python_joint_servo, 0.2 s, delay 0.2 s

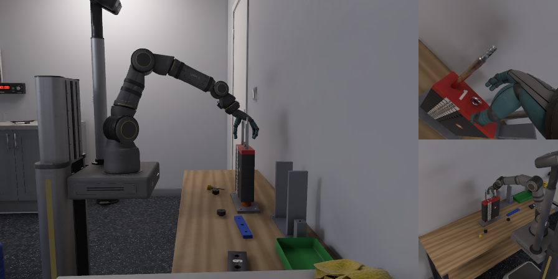R joints -44 14 -33 103 -2 28 16, 536 116 287, 1 0 -100, 100 1 1, 61, tips 13 2 104, 20 76 106, 5 76 105. Torso joints 528. Base. Camera 346 -1184 438, 3 99 -13, 100 -3 0
arm.servo_j([-0.772, 0.245, -0.570, 1.806, -0.033, 0.492, 0.271])
arm.gripper.move(0.061)
arm.move_thumb(0.013, 0.002, 0.104)
arm.move_index(0.020, 0.076, 0.106)
arm.move_middle(0.005, 0.076, 0.105)
torso.move(0.528)
base.move(0.000, 0.000, 0.000)

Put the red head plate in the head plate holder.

arm.servo_j([-0.732, 0.314, -0.534, 1.870, 0.013, 0.371, 0.249])
arm.gripper.move(0.048)
arm.move_thumb(0.013, 0.011, 0.104)
arm.move_index(0.020, 0.069, 0.106)
arm.move_middle(0.005, 0.068, 0.105)
